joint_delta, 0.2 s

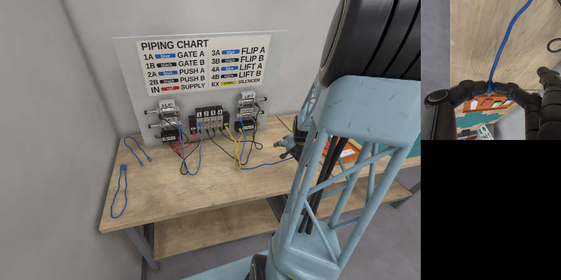R joints 25 11 -15 130 -8 13 -43, 500 -382 134, 29 -34 -89, 95 24 22, 6, tips 0 -18 159, 30 98 175, 0 12 161, -30 98 175. Torso joints 468. Base. Head -16 40. Camera 22 179 750, 74 -21 -64, -28 -96 0

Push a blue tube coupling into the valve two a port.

R591480588510636501304494t500516490i500501500m500475483r500500500 B500500500
